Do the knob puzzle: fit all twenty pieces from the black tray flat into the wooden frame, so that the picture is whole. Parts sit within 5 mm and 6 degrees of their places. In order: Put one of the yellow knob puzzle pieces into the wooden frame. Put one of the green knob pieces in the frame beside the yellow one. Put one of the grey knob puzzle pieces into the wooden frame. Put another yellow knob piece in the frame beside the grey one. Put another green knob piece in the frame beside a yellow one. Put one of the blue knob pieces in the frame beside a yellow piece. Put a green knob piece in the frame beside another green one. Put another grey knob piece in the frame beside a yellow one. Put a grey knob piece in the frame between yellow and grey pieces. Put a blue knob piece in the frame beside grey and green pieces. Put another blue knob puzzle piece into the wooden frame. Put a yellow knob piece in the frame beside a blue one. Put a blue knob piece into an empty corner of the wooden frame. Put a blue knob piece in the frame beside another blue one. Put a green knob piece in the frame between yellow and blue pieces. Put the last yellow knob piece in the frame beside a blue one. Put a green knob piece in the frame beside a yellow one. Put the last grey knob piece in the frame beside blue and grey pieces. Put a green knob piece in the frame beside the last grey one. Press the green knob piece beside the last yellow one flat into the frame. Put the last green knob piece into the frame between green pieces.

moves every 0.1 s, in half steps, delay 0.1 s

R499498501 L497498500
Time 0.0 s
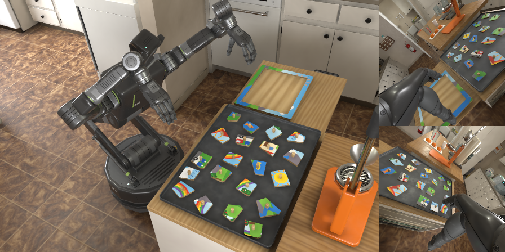C543 R456720506500600500573500431096t515488623i521606624m504606625r487607622l472604602e373712502 L536720590500600500427500569096t515512623i521394624m504394625r487393622l472396602e520720668

R496494501 L496492501
R494482503499500499500e504496499 L496482504499500499500e503498492
R493468504e506486500 L494468505e505490490
R494458505e504472502 L494458505e502478490
R494452505e503462506 L493452504e497466491
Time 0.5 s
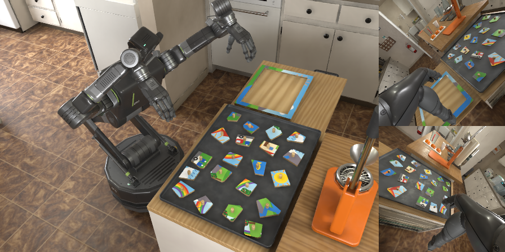C543 R455716506501600500573499431096t515488623i521606624m504606625r487607622l472604602e373710502 L535715590501600499427501569096t515512623i521394624m504394625r487393622l472396602e520719667

R496446504e503456509 L494446503e495460489
R497442500499500499500e504454513 L497440500e493456484
R500448500e500456511 L499448499499500499500e493458490
R497452500e500456511 L499454501e493460496
R499458501e497456511 L499458501e492460500
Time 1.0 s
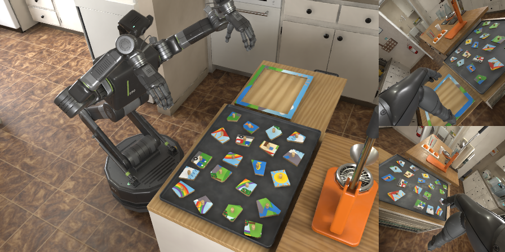C543 R455702507501600499573498431096t515488623i521606624m504606625r487607622l472604602e373699505 L535702591501600499428501569096t515512623i521394624m504394625r487393622l472396602e518709664

R499456501e497456511 L499454501e490458495
R497458500e498458510 L497456500e492460497
R497456500e498456510 L497456500e490458495
R499454499e498454513 L499454499e490456495
R500458500500500500500e498458510 L500458500e492460497
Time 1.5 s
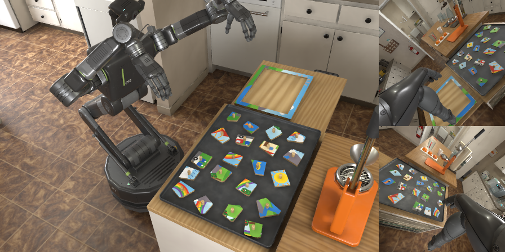C543 R455691507501600499573498431096t515488623i521606624m504606625r487607622l472604602e372688507 L535691591501600499428502569096t515512623i521394624m504394625r487393622l472396602e516699664

R499458501e498456510 L500458500e492460497
R499454501e498452513 L499452501500500500500e490456495
R497456500e498456510 L497456500e492458494
R499456499e501458510 L499456499e490460493
R499458499e501460510 L499460499e492462494
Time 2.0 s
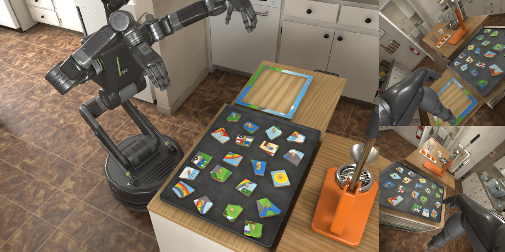C543 R455681507501600499573499431096t515488623i521606624m504606625r487607622l472604602e372676510 L535680591501600499428501569096t515512623i521394624m504394625r487393622l472396602e514688663

R499464499e500464508 L499464499e493468496
R500466500500500500500e501466507 L500466500500500500500e495470494
R500464500e501462507 L500462500e495466491
R499460501e501460507 L499460501e495464491
R497460500501500501500e501460507 L497458500e495464491
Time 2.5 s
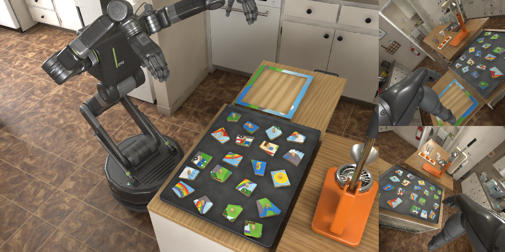C543 R455672506501600499573499431096t515488623i521606624m504606625r487607622l472604602e371667512 L535671590501600499428501569096t515512623i521394624m504394625r487393622l472396602e512679662

R499458499e504460507 L499458499501500501500e495464489
R500462497e501460504 L499462499e495466489
R499468499e497464503 L499470499e497474491
R500480500e499476501 L499480499e500486492
Re501492499 L500490500e500498489
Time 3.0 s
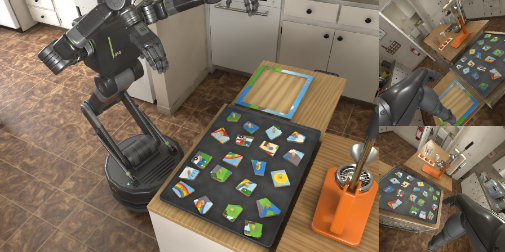C543 R456663506500600500573500431096t515488623i521606624m504606625r487607622l472604602e371657514 L536662590500600500428500569096t515512623i521394624m504394625r487393622l472396602e511671660

Le500504492
R497496500
hold
hold
hold
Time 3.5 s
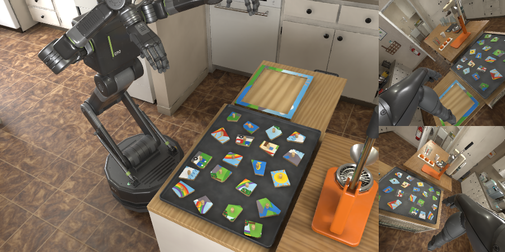C543 R456662506500600500573500431096t515488623i521606624m504606625r487607622l472604602e372656514 L536662589500600500428500569096t515512623i521394624m504394625r487393622l472396602e511671659

B501499499
B507496497
B516492493
B525486488
B533481483
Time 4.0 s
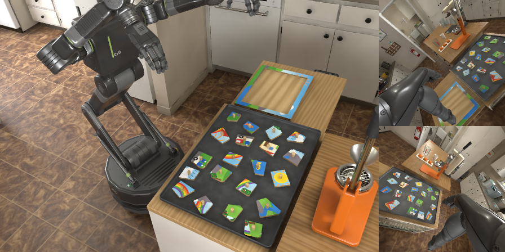C543 R455662500500600499571499430096t515488623i521606624m504606625r487607622l472604602e371656508 L537662582500600499429501570096t515512623i521394624m504394625r487393622l472396602e513671650

B541476479
B547473476
B553470474
B557468472
B558466471
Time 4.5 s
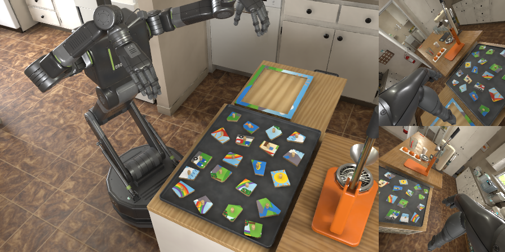C543 R452662469500600500566500424096t515488623i521606624m504606625r487607622l472604602e369656488 L540662544500600500435500576096t515512623i521394624m504394625r487393622l472396602e521671620

B558466470
B558466471
B556468472
B551471474
B546474477
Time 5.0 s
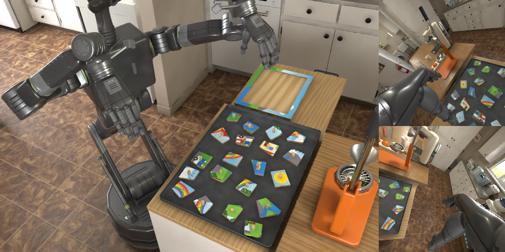C543 R442663424500600500556500417096t515488623i521606624m504606625r487607622l472604602e362656451 L538662489500600500444500583096t515512623i521394624m504394625r487393622l472396602e529671563

B540477480
B533481484
B524487488
B515492493
hold
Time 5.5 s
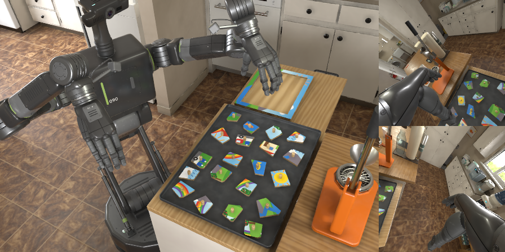C543 R436663405500600500552500415096t515488623i521606624m504606625r487607622l472604602e357656437 L535662465500600500448500586096t515512623i521394624m504394625r487393622l472396602e530671541

hold
hold
hold
hold
hold
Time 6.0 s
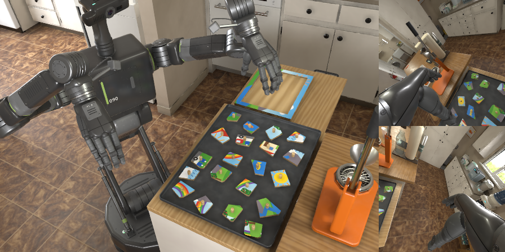C543 R436662406500600500552500414096t515488623i521606624m504606625r487607622l472604602e358656435 L536662465500600500448500586096t515512623i521394624m504394625r487393622l472396602e530671538

hold
hold
hold
hold
hold
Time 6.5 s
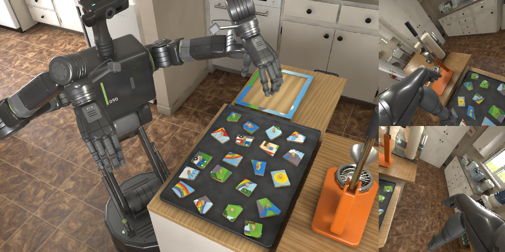C543 R436662405500600500552500414096t515488623i521606624m504606625r487607622l472604602e357656435 L536662465500600500448500586096t515512623i521394624m504394625r487393622l472396602e530671538

hold
Lr500503501
Li501500500m501500500r500525500l501510505
Li502500500m502500500r501555484l504540505
Li502500500r502557458l507562483
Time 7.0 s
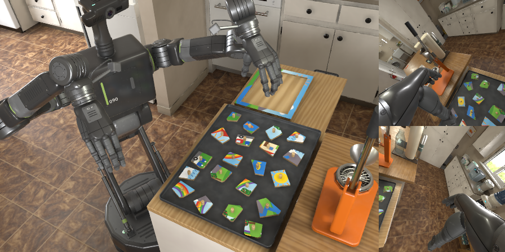C543 R436662405500600500552500414096t515488623i521606624m504606625r487607622l472604602e357656435 L536662465500600500448500586096t515512623i522395624m505394625r488425620l473412609e530671538

Lr502535448l506550456
Lr501511464l503522457
Lr501501485l500501478
Ll500499494
R496498501 L499500501t500497501i500506501m500503500l500499496
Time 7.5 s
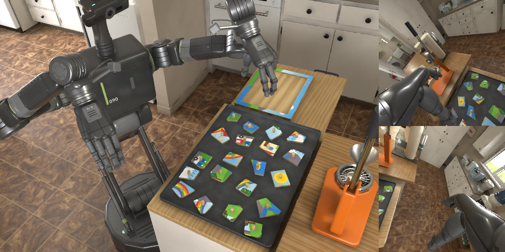C543 R436662405500600500552500414096t515488623i521606624m504606625r487607622l472604602e357656435 L536662465500600500448500586096t515512623i523394624m506394625r490460567l479462563e530671538

R489498497500502500500 L500506503t500491501i500512501m500509500
R478498491500506500500 L503518503500502500500t500488501i501514501m500512500e508508517
R461498479500512500500 L507534502500506500500t500488500i501512500m500512500e513514529
R443498469500518500500 L513550499500508500500t500489500i500511500m500512500
R426498457500524500500 L518568499500510500500t500487500i500511500m500512500
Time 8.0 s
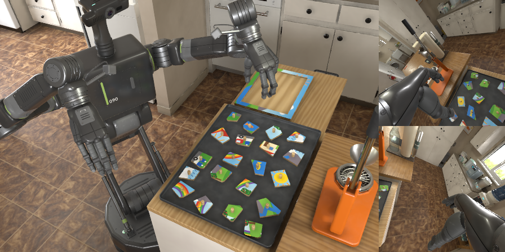C543 R431662402500600500547500412096t515488623i521606624m504606625r487607622l472604602e355657435 L537667465500600500451500587073t515498624i524412626m506408625r490460566l478461560e532672541

R415498451500526500500 L521582499500510500500t500486500i500511500m500512500
R408498446500528500500 L524594499500512500500t500488500i500512500m500512500
R410498448500528500500 L527602499500512500500t500490500i500511500m500512500
R419498452500526500500 L528606498500514500500t500491500i500506500m500510500
R430498461500520500500 L530608499500514500500t500498500i500503500m500505500
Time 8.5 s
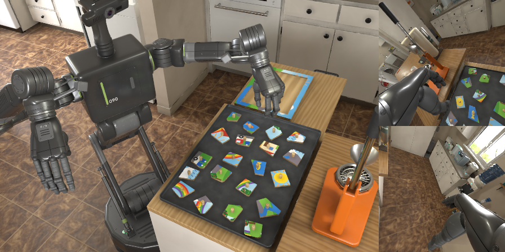C543 R410662389500600500525500403096t515488623i521606624m504606625r487607622l472604602e344659436 L543690464500600501459499591036t515480624i524430626m506428625r490460566l478461560e536686549

R447498470500516500500 L530610499499514499500t500497500m500503500
R465498481499510501500 L530610499497514500500t500498499i500503499m500502499r500500499
R480496491499506501500 L530608499499514501500t501489497i499506498m500506498r500500498l500500498
R487496495 L531610501500514500500t500498500i500501500m500501500r499500500l501500500
R494498500500502500500 L530608499500514500500t500494499i500502500m500503500r500500499l501500499
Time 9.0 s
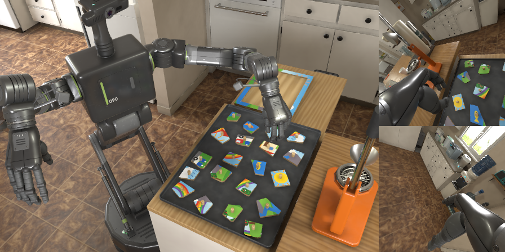C543 R400662383500600500515500401096t515488623i521606624m504606625r487607622l472604602e339660437 L551718463500600500471500596021t516471623i523436624m506435624r490460565l478461559e537700557

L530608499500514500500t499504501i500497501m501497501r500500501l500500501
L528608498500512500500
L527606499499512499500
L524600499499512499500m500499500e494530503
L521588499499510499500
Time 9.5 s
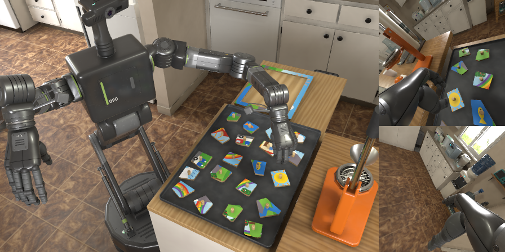C543 R400662383500600500514500401096t515488623i521606624m504606625r487607622l472604602e339660437 L559749463500600500484500599027t515474624i523433625m507432625r490460566l478461560e536712560

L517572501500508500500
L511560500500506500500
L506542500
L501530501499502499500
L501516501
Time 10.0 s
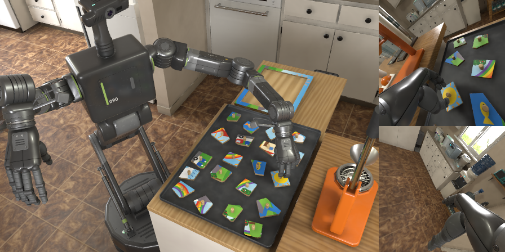C543 R400662383500600500514500401096t515488623i521606624m504606625r487607622l472604602e339660437 L562763462500600500488500599027t515474624i523433625m507432625r490460566l478461560e534716559

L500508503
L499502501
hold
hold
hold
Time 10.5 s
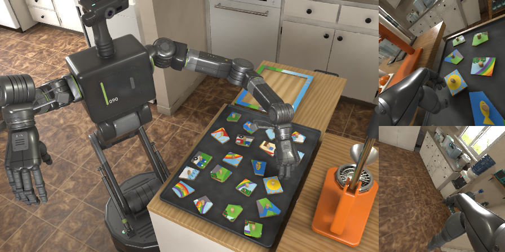C543 R400662383500600500514500401096t515488623i521606624m504606625r487607622l472604602e339660437 L563765463500600500489500599027t515474624i523433625m507432625r490460566l478461560e534717559

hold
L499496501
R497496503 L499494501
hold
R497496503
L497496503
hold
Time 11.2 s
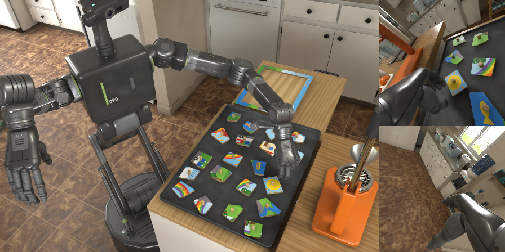C543 R400662383500600500514500401096t515488623i521606624m504606625r487607622l472604602e339660437 L563765462500600500489500599027t515474624i523433625m507432625r490460566l478461560e534717559

hold
L496496498
L490494493
L478494482
L467496474
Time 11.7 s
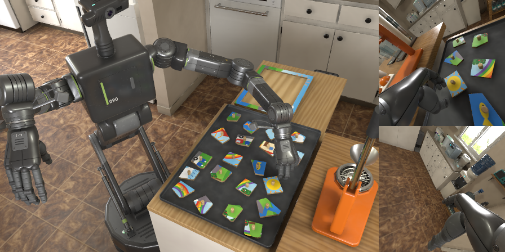C543 R400662383500600500514500401096t515488623i521606624m504606625r487607622l472604602e339660437 L561764461500600500489500599027t515474624i523433625m507432625r490460566l478461560e534717558

L464498471
L471500475
L482502484500500503500
L487502493
L494500497500500500500
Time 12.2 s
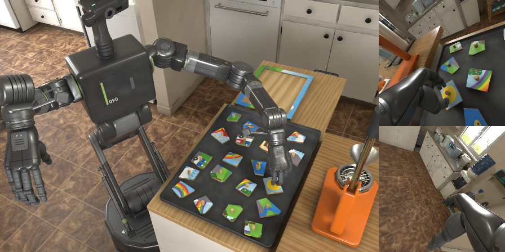C543 R400662383500600500514500401096t515488623i521606624m504606625r487607622l472604602e339660437 L555764455499600500489500599027t515474624i523433625m507432625r490460566l478461560e533718555

hold
L499498501
hold
hold
L499506501t500498500i500503500m500503500
L499514501t500496500i500505500m500504500
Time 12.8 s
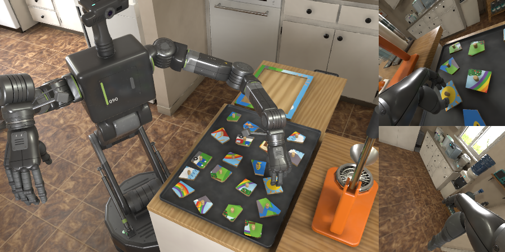C543 R400662383500600500514500401096t515488623i521606624m504606625r487607622l472604602e339660437 L554765455500600500489500599026t515474624i523433625m507433625r490460566l478461560e533719554

L499520501i500505500m500505500
L499518501t500497500i500505500m500505500
L499512501t500497500i500505500m500505500
L499506501i500505500m500505500
Lt500497500i500506500m500505500
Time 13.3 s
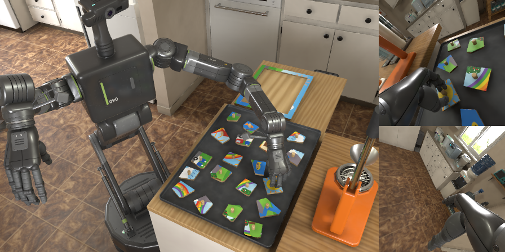C543 R400662383500600500514500401096t515488623i521606624m504606625r487607622l472604602e339660437 L554769455500600500489500599013t515469624i523442626m507441625r490460566l478461560e532720554

Lt500497501i500506500m500505500
L499498501t500497500i500506499m500505500
L499496501t500501500i500503499m500503500
L499488501t500495499m500501499r500500499l501500499
L500474503t501491497i499502499m499502498r500500497l501500497
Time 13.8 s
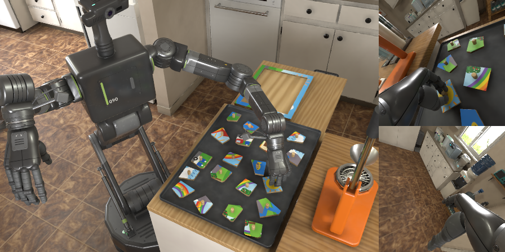C543 R400662383500600500514500401096t515488623i521606624m504606625r487607622l472604602e339660437 L554769455500600500489500599007t515469625i524447625m507446626r490460566l478461560e532721554

L502456511500496500500
L506444524500490500500t501492498i499504499m500504498r500500497l501500497
L518452551500478500500t501494499i499505499r500500497e514470553
L529468580500466500500r500500497l500500498
L538484607500454500500r500500497l500500498
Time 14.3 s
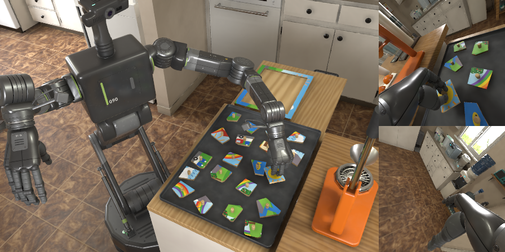C543 R399662383500600500514500401096t515488623i521606624m504606625r487607622l472604602e339660437 L558759465500600500475500597005t515466624i524447626m507445625r490460561l479461555e535715564

L543492624500448500500
L545496633500444500500t501493498r500499498l500499498
L546498630500442500500
L546498630500442500500
L546498630500442500500r499499499l500499499
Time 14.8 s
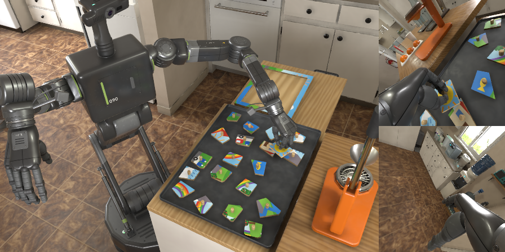C543 R400662383500600500514500401096t515488623i521606624m504606625r487607622l472604602e339660437 L568758493500600500436500577005t515466624i524447626m507445625r490459558l479460553e534707587

L544496632500444500500
L543498630501444501500
L544498629501444501500
L546498630500442500500
L546498630500442500500
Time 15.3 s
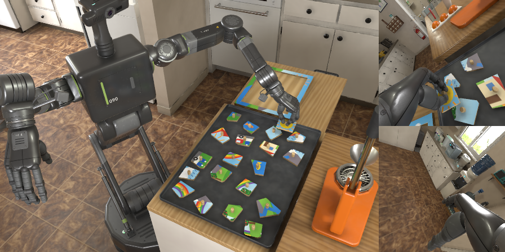C543 R400662383500600500514500401096t515488623i521606624m504606625r487607622l472604602e339660437 L580758526500600499407500538005t515466624i524447626m507445625r490459558l478459552e528693606

L544498629501442501500
L544500629503442500500
L546504630501444499500e482476519
L544508629501444499500e485484517
L544508626500444500500e490492512
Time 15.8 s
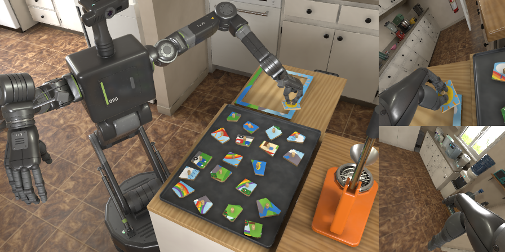C543 R400662383500600500514500401096t515488623i521606624m504606625r487607622l472604602e339660437 L594760562500600499401500483005t515466624i524447626m507445625r490459558l478459552e522681615

L544508629500444500500
L546508630500442500500
L546508630503442500500
L544508626503444500500
L544508629501444499500
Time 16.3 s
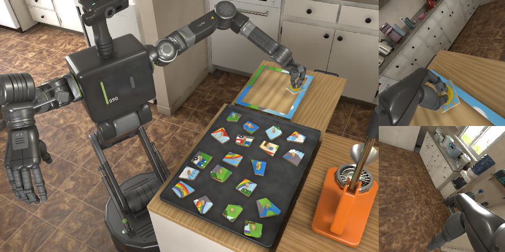C543 R400662384500600500514500401096t515488623i521606624m504606625r487607622l472604602e339660437 L606762595500600500422500438005t515466624i524447626m507445625r490459558l478459552e522682614

L542508623501446499500
L538512610501450499500
L530518587500460500500
L518526554501476501500
L509530527503488500500
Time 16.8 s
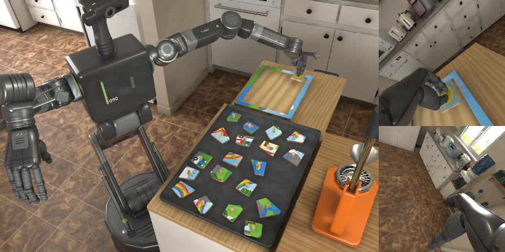C543 R400662384500600500514500401096t515488623i521606624m504606625r487607622l472604602e339660437 L614766619500600499449499414005t515466624i524447626m507445625r490459558l478459552e526690609

L503524506
L500512500501498499500
L499502499
hold
hold
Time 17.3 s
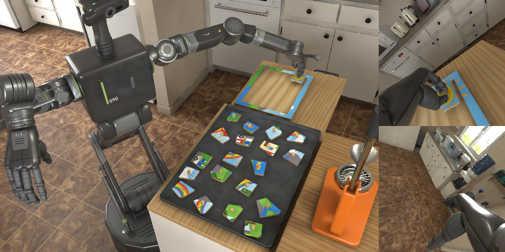C543 R400662384500600500514500401096t515488623i521606624m504606625r487607622l472604602e339660437 L615771622500600500452500412005t515466624i524447626m507445625r490459558l478459552e528695605

hold
Lt501492498m499503499r500499500
hold
L497498497
Lt501494498
Lt500495498i499503498m500502499l500500501
L499496499r500500501
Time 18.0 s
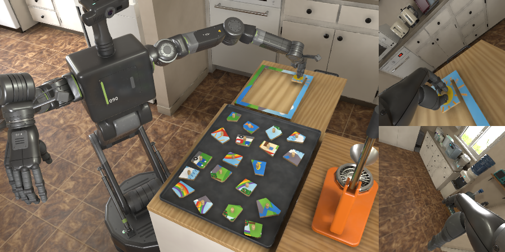C543 R400662384500600500514500401096t515488623i521606624m504606625r487607622l472604602e339660437 L615771621500600500452500412004t515466624i524447626m506445625r490458558l478459552e528695605

Lt501495499
Ll501501501
L499498499500502497500
L501502499502502496500
L504506499504502493500
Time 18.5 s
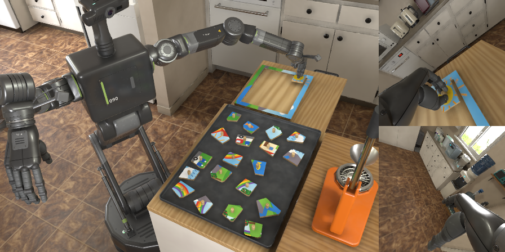C543 R400662384500600500514500401096t515488623i521606624m504606625r487607622l472604602e339660437 L615771621501600500452500412005t515466624i524447625m506445625r490458559l479460553e528695605

L504508499503502492500
L501506499
L500504500
L499504499
L499506499
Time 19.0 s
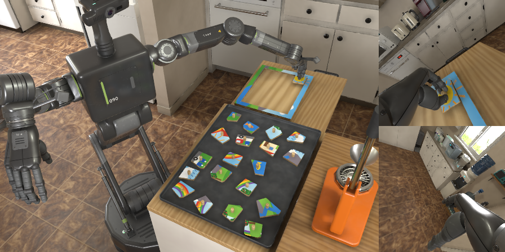C543 R400662384500600500514500401096t515488623i521606624m504606625r487607622l472604602e339660437 L617773621505600502451504413005t515466624i524447625m506445625r490458559l479460554e528696605

L500506500
L503504500
L503502500
hold
L499500499
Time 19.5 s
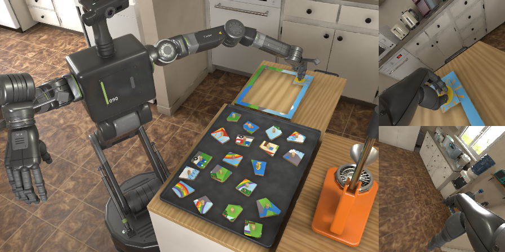C543 R400662384500600500514500401096t515488623i521606624m504606625r487607622l472604602e339660437 L617775621505600502451504413005t515466624i524447625m506445625r490458559l479460554e529697604

hold
hold
hold
L499500499501500501500t500497499i500502500m500501500
L499502499501500504500t500499500i500501500m500501500
Lt500501500i500499500m500499500
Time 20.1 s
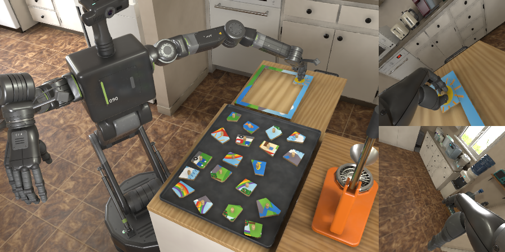C543 R400662384500600500514500401096t515488623i521606624m504606625r487607622l472604602e339660437 L617776621505600502451504413005t515466624i524447625m506445625r490458559l479460554e529698604

L499498499t500502500i500498500m500498500
Lt500502500i500497500m500497500
Lt500503500i500497500m500497500
L499486499t500507500i500489500m500491500r500500502l500500502
L497474497t500507500i500489500m500491500r500501504l500500503
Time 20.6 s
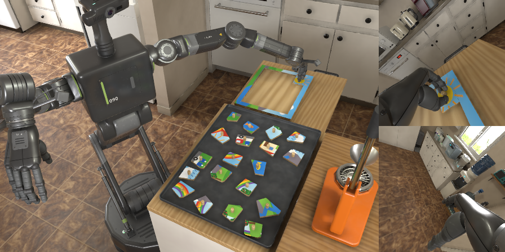C543 R400662384500600500514500401096t515488623i521606624m504606625r487607622l472604602e339660437 L617776621503600502451503413011t515469624i524444625m506442626r490458559l479460554e529699603

L492456491500504500500t500504500i500491500m500493500r500501504l500500503
L482446478499510501500t500501500r500502503
L465450454499524501500r500501503l500500502
L446462428500534503500r500500502
L428476406500544503500r500500502
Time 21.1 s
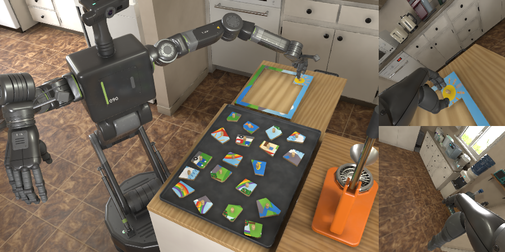C543 R400662384500600500514500401096t515488623i521606624m504606625r487607622l472604602e339660437 L614767617503600502444503417027t515475624i524432626m506432626r490460564l478460557e526689609

L421482393500550503500l501500501
L417488386500554503500e465452530
L417488386498554504500l500501501
L417488386497554503500l500501501
L420486389497552503500
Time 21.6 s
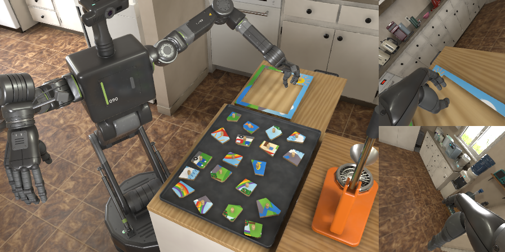C543 R399662384500600500514500401096t515488623i521606624m504606625r487607622l472604602e339660437 L595763591502600501415502447027t515475624i524432626m506432626r490460566l479460559e518675618

L419488387500552503500
L417488386500554503500
L419490387499554501500
L419490387499552501500
L419494387500552500500
